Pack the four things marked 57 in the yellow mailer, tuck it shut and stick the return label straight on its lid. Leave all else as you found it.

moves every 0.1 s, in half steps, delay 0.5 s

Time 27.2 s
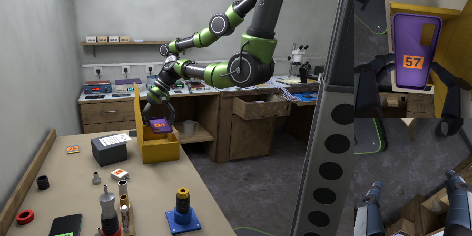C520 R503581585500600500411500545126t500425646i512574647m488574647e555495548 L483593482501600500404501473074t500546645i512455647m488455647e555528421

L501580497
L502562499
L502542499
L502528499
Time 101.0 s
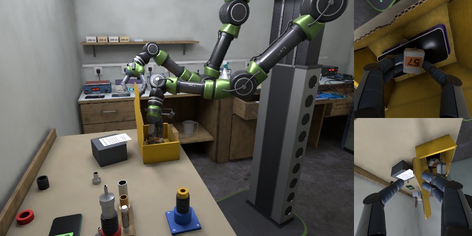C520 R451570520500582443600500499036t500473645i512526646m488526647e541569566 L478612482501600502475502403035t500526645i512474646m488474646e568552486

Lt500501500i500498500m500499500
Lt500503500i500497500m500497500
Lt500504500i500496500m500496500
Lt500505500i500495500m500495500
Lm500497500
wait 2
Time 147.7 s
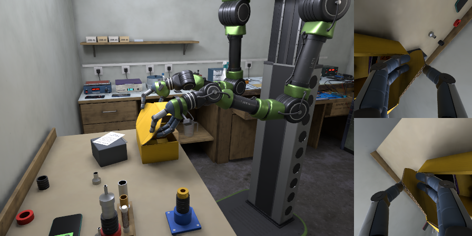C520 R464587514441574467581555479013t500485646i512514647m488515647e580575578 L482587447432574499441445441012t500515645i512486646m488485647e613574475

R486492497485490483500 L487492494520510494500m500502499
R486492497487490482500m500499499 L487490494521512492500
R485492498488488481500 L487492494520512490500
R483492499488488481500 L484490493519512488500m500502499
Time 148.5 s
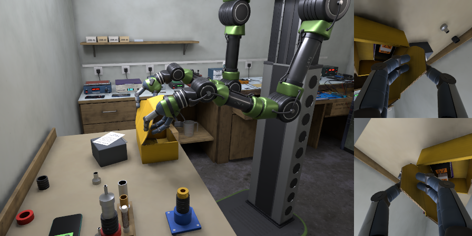C520 R460584513462576448592533481013t500485646i512514647m488515647e572575572 L477584446441576526430467437013t500516645i512486646m488485647e602571469

R482494497502488477500 L482494495511512479500
R482496497503486479500 L482494495509514480500
R486494497503490482500 L488496496507512484500
L493496497
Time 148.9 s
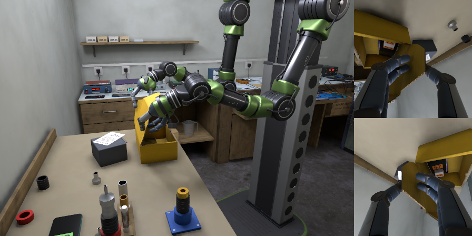C520 R456583512477578441597519487013t500485646i512514647m488515647e564575569 L474583445450577539423480440013t500516645i512486646m488486647e595568465

R500496500501498494500 L500498500501502494500
R503498501m500500499 Lm500500499
Rm500501500 L503498501
Rm500501500
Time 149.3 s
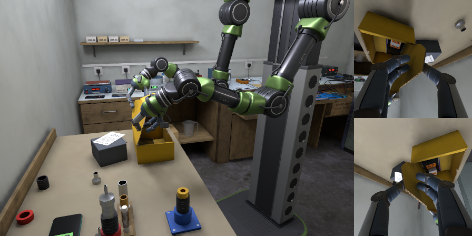C520 R453583511491580441600507495012t500485646i512514647m488514647e553573567 L471583444462580546417492445013t500516645i512486646m488486647e585563460

hold
Rt500506500i500495500m500495500 Lt500496500i500505500m500499500
Rm500495500
Rt500506500i500495500m500501500 Lt500496500i500505500
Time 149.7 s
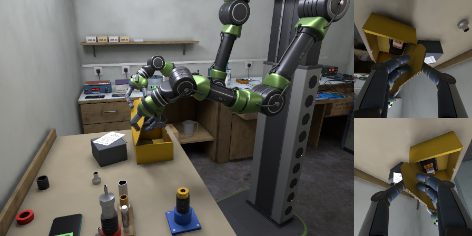C520 R453583512492581442600506495012t500485646i512514647m488515646e551573566 L471583444463581547416494445013t500516645i512486646m488486646e584562459

Rt500500499i500495500 Lt500498500i500505500m500499500
Ri500495500m500500499 L503498501t500501500i500505500
Rt500505498i500498499m500495499 Lt500501500i500502500
Rt500510497i500496498m500492498 Lt500495498i500502498m500504499
Lt500491496i500504497m500507498
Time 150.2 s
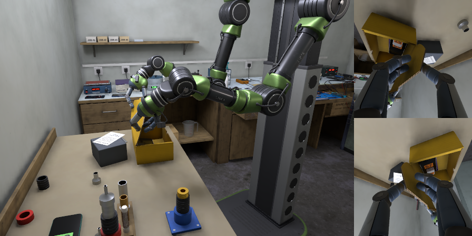C520 R453583512492581442600506495007t500488646i512510647m488514647e551573566 L471583444463581547416494445009t500513645i512490647m488484646e584561459

Rt500509497i500497498m500491497 Lt500492497i500503498m500506498
Rt500509496i500496498m500489496 Lt500497499i500501500m500504499
Rt500509496m500488496 Lt500497499i500501500m500505498
Rt500510495i500495497m500488495 Lt500495498i500502499m500506498
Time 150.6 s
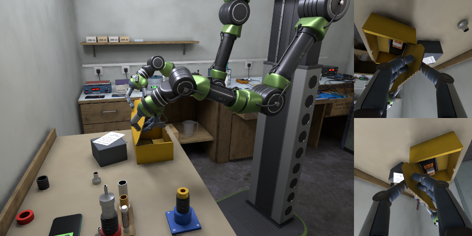C520 R453583512492581442600506495002t500490645i512505646m488515647e551573566 L471583444463581547416494445006t500512645i512494646m488484646e584562459

Rt500511495i500494497m500488495 Lt500494498i500504499m500507498
R504500500500498500500m500487495 L506500501t500493497i500504498
R508502502498504501500 L509502504501494502500t500492497i500505498m500508498
R513504501498518501500 L515504505501480502500t500491496i500505497m500508497
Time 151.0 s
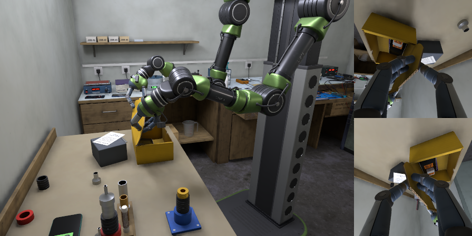C520 R453583511492581442600506495000t500492645i512505645m488514647e551573566 L471583444463581547416494445002t500510644i512496645m488485646e584562459

R519504500497532502500 L517504508502468503500
R521504499497540502500 L519504512502462503500t500491496i500506497m500509496
R521502496497542502500 L516502514502460503500m500508497
R520502494496542500500 L515502517502460503500
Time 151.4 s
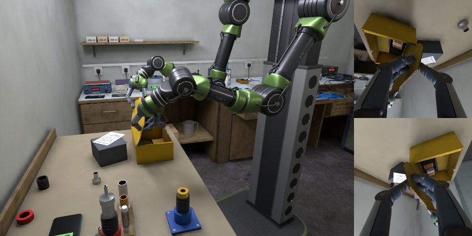C520 R453583511492581441600506496000t500492645i512504645m488514647e552573566 L471583444463581547416494445001t500509644i512496645m488486646e584562460

R521500492496540500500 L512500519502460503500
R521500489496538500500 L511500521505460504500
R521498484497538502500m500490497 L509500522505462504500
R520498483497538502500 L507498526505462504500m500505499
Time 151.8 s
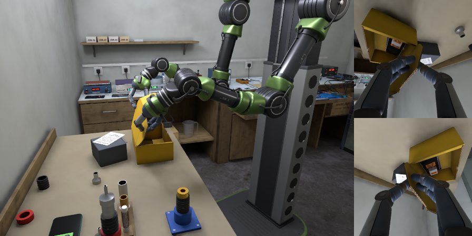C520 R456584512480579443597507476000t500492645i512504645m488513646e559574567 L474584445453579539429493430000t500509644i512497644m488487645e591566464

R519498481495538503500t500512495i500493497m500494498 L505498527502464503500
R516496480494536501500 L503496527502464503500t500490496i500507497m500502500
R515496479494534501500i500490496m500497499 L503496527503466505500
R514494477494532501500 L500496526503468505500
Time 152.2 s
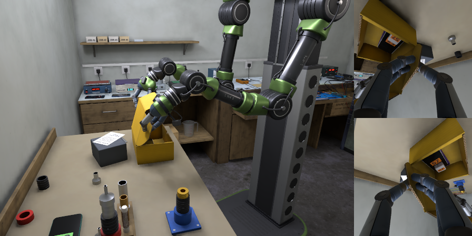C520 R458584511468578446590507457000t500492645i512505645m488510646e564575568 L476584447445578529445493416000t500509644i512497644m488489645e596569469

R513496475497530502500t500513494i500489495m500499500 L498496527503470505500
R513496475497530502500 L496496528502472503500m500503499
R510498475497528502500t500512494i500489495m500497498 L496496528502472503500
R510498475496526500500 L495496527504474502500
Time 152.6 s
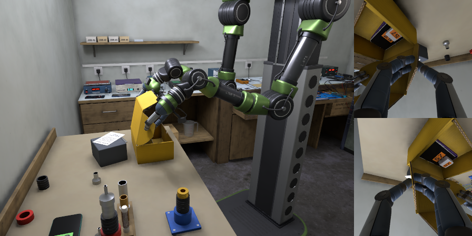C520 R460584509456577453578506438000t500491645i512507646m488507645e566575568 L476584450438577518465493407000t500509644i512496645m488491645e598570472

R508496476497520502500 L494496525502480503500
R508496479 L494498520502488503500
R507498484498504501500 L496498517t500489495i500512494m500500499
hold
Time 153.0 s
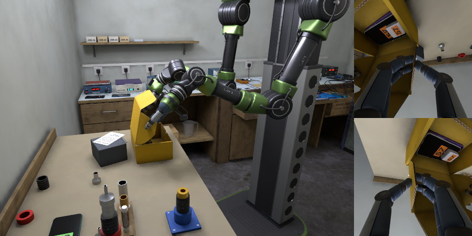C520 R462584506447575460565505424000t500491645i512508647m488506645e565575566 L476584454434575508482494402000t500510645i512494646m488493644e598570475

hold
hold
R503502498498498508500 L501502506497502507500
R507506500496498517500 L503506508495502515500
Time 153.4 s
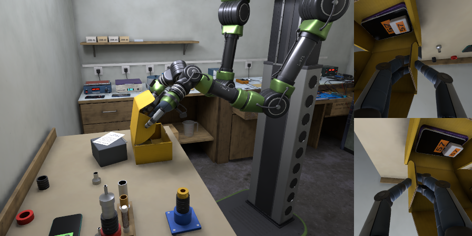C520 R463584503442574465556505417000t500490646i512508647m488504643e563574563 L475584457432574501494496400001t500511645i512492646m488494644e597569477

R514514503494498528500 L512514511493502526500
R521520503490498537500 L517520513490502537500
R527526505489498542500 L524526516487502543500
R531530504487498546500 L527530514487502546500
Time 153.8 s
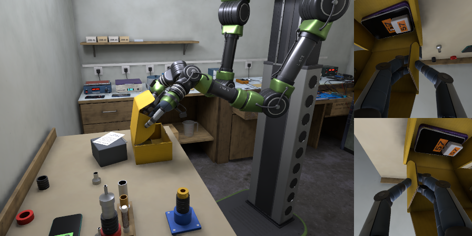C520 R463584502442573465555504417000t500489646i512509647m488504643e563574563 L475584457432573500495495400001t500511645i512492646m488494643e597569477

R531534504488498548500t500514494i500487494 L527534514487502546500
R528536504488498548500 L525536513487504546500
R524536501489496547500 L522538512487504546500
R523534500488496545500 L519536512487504543500
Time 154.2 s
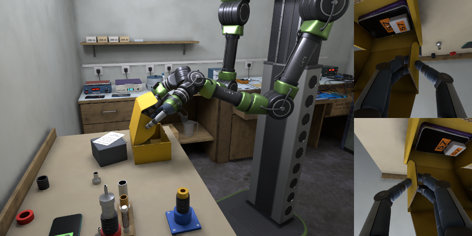C520 R465587503430560462554510416000t500490646i512509647m488504643e571575571 L477587458420560496497490401001t500511645i512493646m488494643e607573478

R518528498490496537500 L515530512490502537500
R515522498493498526500 L511522510493502526500
R510512496496498517500 L505512508495502515500
hold
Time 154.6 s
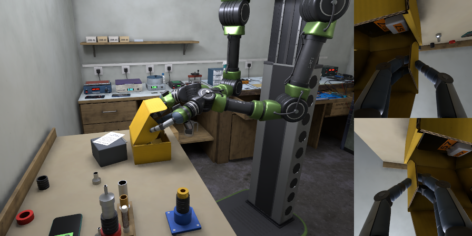C520 R468592505418539459550517415000t500490646i512508647m488504643e579575580 L481592459408539493500482402001t500511645i512493646m488494643e619575478

hold
L500500504498502501500
hold
hold
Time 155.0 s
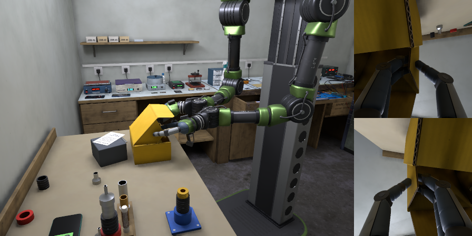C520 R471596505412521457547522415000t500489646i512508647m488504643e580575582 L483596460402520492504478403001t500512645i512493646m488494643e622575478

hold
R499498498 L497498502t500491497i500510496
R496498500 L493500500t500497499i500503499
R494498501 L494500499t500501500i500499500m500499500
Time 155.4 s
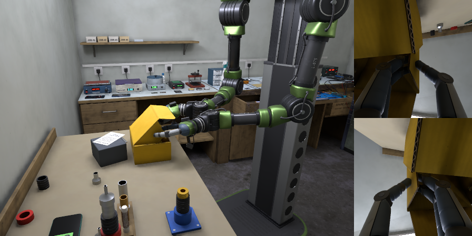C520 R471597505412518457547523414000t500489646i512508647m488504643e580575582 L483597460402518492504477403002t500512645i512493646m488494643e622575478

R497498502 L496500498t500502500i500498500m500498500
R499498503 L501498497497502499500t500502499i500497499m500496500
L503498498t500503499i500496499m500495500
L520494502497504499500t500512499i500485500m500485502
R501500502503500501500 L539492506497504499500t500519500i500480501m500480503
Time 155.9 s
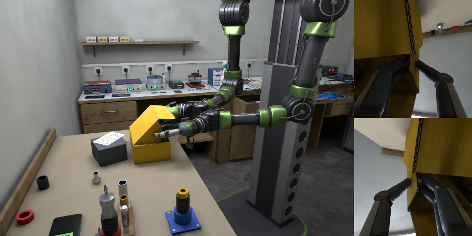C520 R471597505412518457547523415000t500490646i512508647m488504643e580575582 L483597460402518492503477403003t500513646i512492646m488494643e621575478

L565488513497504499500t500515500m500484503
L580486518t500506500m500490501
Rt500512495i500486493m500497499 L577486518497502499500m500495501
L563486515
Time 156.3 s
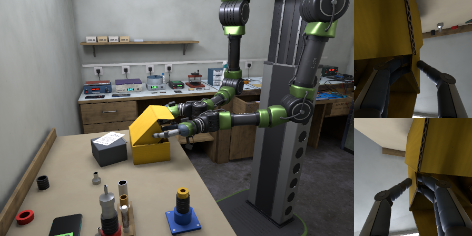C520 R470597505412518456547523415000t500491646i512509647m488505643e580575582 L483597460402518493502476403016t500520645i512486646m488487643e622575478

L550476511494500490500t500499500
L544462510493498478500
L541444512490498466500
L538432516491502456500
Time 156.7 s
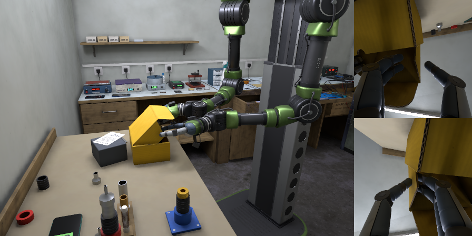C520 R470597506412519457547523415000t500491645i512509647m488505643e580575582 L493595462402519495500475403045t500533645i512470647m488471646e634575477

L526426519491506451500
L511428521494512449500
L487432525495516451500
L467434526498522452500
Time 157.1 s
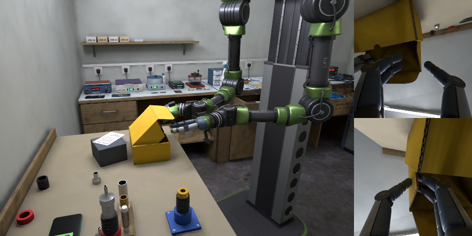C520 R470597506412519457547523415000t500491646i512509646m488505643e580575581 L502591463404526494499472404045t500532645i512470647m488470647e642574477

L448440526500528451500
L434448527500534451500
L423464527500540448500
L417482526500544448500
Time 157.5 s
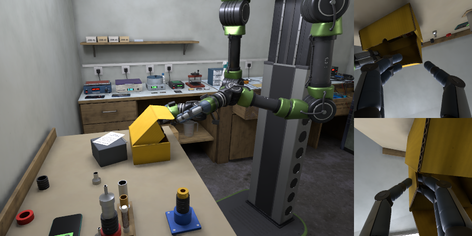C520 R470597506412519457547524415000t500491646i512509646m488505643e580575581 L506579466414551495487470406045t500532645i512470647m488470647e638575477

L412498522501548445500
L411512516502552442500
L416516510502556442500
L424516503502556442500
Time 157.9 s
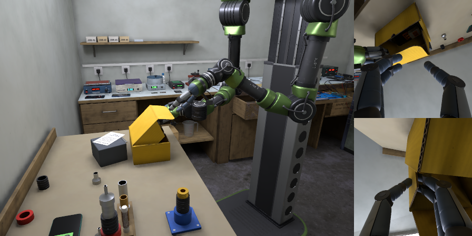C520 R470597506412519457547524415000t500491646i512509646m488505643e580575581 L497570471432573507464476410045t500532645i512470647m488470647e613574479

L445512499503556448500
L466512498505552455500
L496518500505538466500
L517524504503524479500
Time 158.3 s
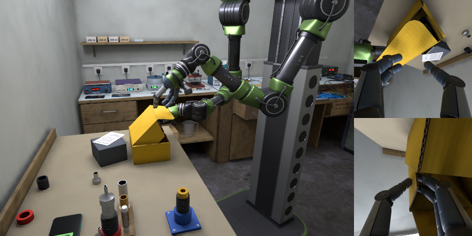C520 R470597506412519457547523415000t500491646i512509646m488505643e580575582 L482571475464591523435494424045t500532645i512470647m488470647e585564477

L529528508
L530526507
L522518505
hold
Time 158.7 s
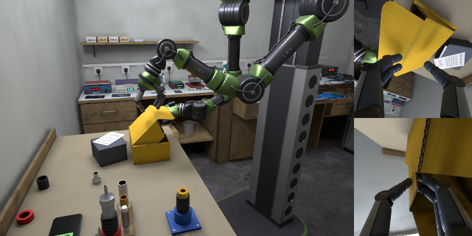C520 R470597506412519457547523415000t500491646i512509646m488505643e580575582 L474574475505595530415520451045t500532645i512470647m488470647e566551473

hold
hold
hold
Rt500508496i500489495m500498499
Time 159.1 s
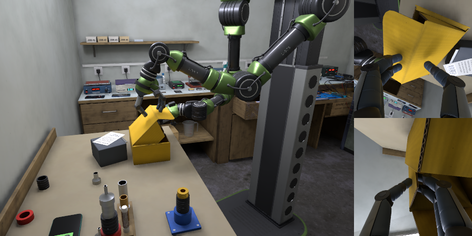C520 R470597506412519457547523415000t500491646i512509646m488505644e580575582 L478579476510595531414524455045t500532645i512470647m488470647e568553473

Rt500503499i500496499m500499500
Rt500499500i500501500m500501500
Rt500498500i500502500m500502500
Rt500497500i500503500m500503500
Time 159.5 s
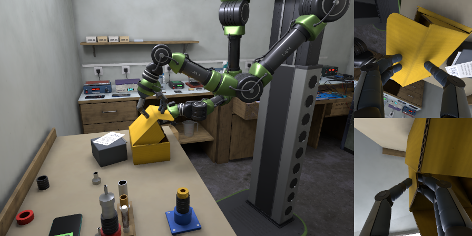C520 R470597506412519457547524415000t500490646i512510647m488505644e580575582 L479579476510595531414524455045t500532645i512470647m488470647e569553473

Rt500496500i500504500m500504500
Rt500490500i500510500m500511502
Ri500507500
Ri500505500m500509502
hold
Rm500503501
hold
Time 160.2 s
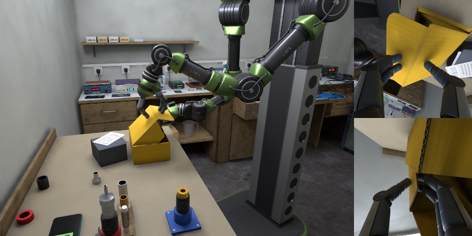C520 R470597506412519457547524415008t500486646i512514647m488509644e580575582 L479579477510595531414524455045t500532645i512470647m488470647e569553473

hold
hold
R506498501
R518496505501498502500
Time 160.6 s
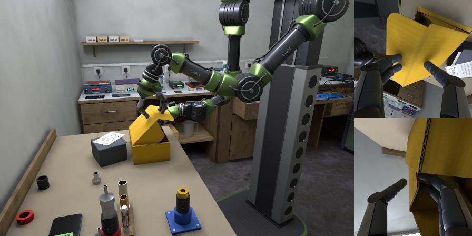C520 R470597506412519457547524415024t500479646i512520647m488520646e580575582 L479579477510595531414524455045t500532645i512470647m488470647e569553473

R535492511503496501500
R559488519
R577484529503496501500
R585482548504494502500
R580482568507492503500
R569484580509492504500
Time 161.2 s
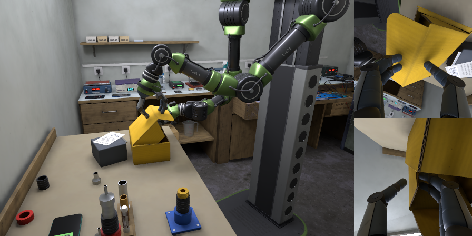C520 R472597506412519456548525416024t500479646i512520647m488520646e581574584 L479579476510595531414524455046t500532645i512469647m488470647e569553473

R560486580508492502500
R545488568507494503500
R534490550504496502500
R520494528
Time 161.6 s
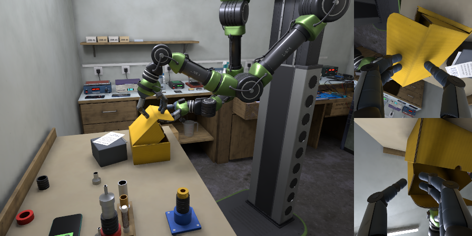C520 R485594513414519454550527418024t500479646i512520647m488520646e588571596 L479579476510595531414524455045t500532645i512469647m488470647e569553473

R509496511501498502500
hold
hold
hold
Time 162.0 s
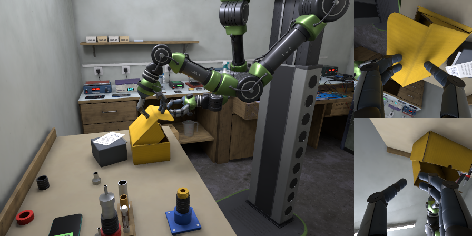C520 R494592526415521451553531421024t500479646i512520647m488520646e596565609 L479579477510595531414524455045t500532645i512469647m488470647e569553473

L504502500498500508500
L504506500496500517500
L509512499493500526500
L511514498491500534500
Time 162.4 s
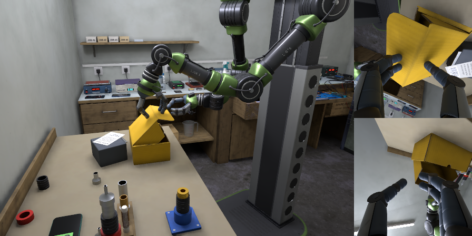C520 R494592527416520450554532422024t500479646i512520647m488520646e598564610 L478579476510595531414524455045t500532645i512469647m488470647e569553473

L514518500489500542500
L514520500487500546500
L515522502488500548500
L515522502488500548500
L514522503488500545500i500502500
